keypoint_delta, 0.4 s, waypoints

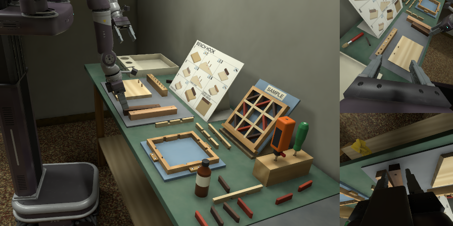R -168 577 1198, 28 95 9, -32 0 95, 50. L -205 393 1614, 46 74 -49, -72 -1 -69, 75. Base. Camera 637, 3 45 89, 100 -6 0

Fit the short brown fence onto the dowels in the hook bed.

R502532502498501499498501499 L500500500 B500500500
